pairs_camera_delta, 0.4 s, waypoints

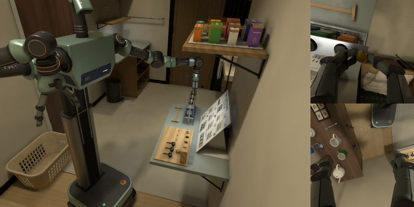R -342 29 707, -3 86 51, 50 -43 75, 126, tips 0 -75 146, 12 74 147, -12 74 147. L 315 -112 1623, -3 86 50, 11 -50 86, 25, tips 0 22 146, 12 -21 147, -12 -20 147. Base. Camera 882, 3 -86 -51

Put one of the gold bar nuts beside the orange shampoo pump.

R: position x=+0 y=+0 z=+0 rotation rx=+0.1 ry=+0.0 rz=-0.1 | L: position x=-2 y=+0 z=-1 rotation rx=+1.4 ry=-44.0 rz=-25.7 thumb thumb_x=+0 thumb_y=+0 thumb_z=+0 index index_x=+0 index_y=+1 index_z=+0 middle middle_x=+0 middle_y=+0 middle_z=+0 | base forward=+0 left=+0 turn_left=+0.0
